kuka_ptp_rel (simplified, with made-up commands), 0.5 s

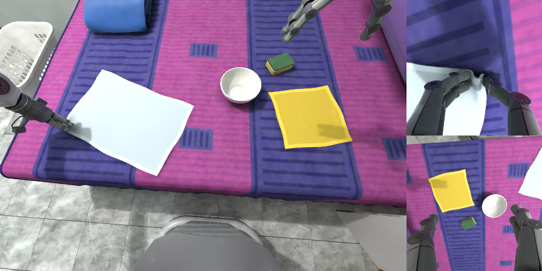R joints 139 49 -91 112 108 -98 -26, 646 -204 351, 0 0 -100, 0 100 0, 126, tips 0 -75 146, 12 74 147, -12 74 147. L joints 118 85 -118 82 -82 64 66, 556 572 18, -2 -6 -100, 31 95 -6, 21, tips 0 23 145, 12 -15 146, -12 -15 146. Torso joints 26. Camera 331 7 599, 34 5 -94, 6 -100 -3

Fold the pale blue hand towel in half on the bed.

L: PTP_REL {A1 -0.07, A2 0.20, A3 0.15, A4 0.98, A5 -0.51, A6 -0.04, A7 0.90}
L: GRIP(7.8)
L: SET_thumb({thumb_x 0.0, thumb_y -5.3, thumb_z 0.1})
L: SET_index({index_x 0.0, index_y 5.4, index_z 0.6})
L: SET_middle({middle_x 0.0, middle_y 5.7, middle_z 0.7})
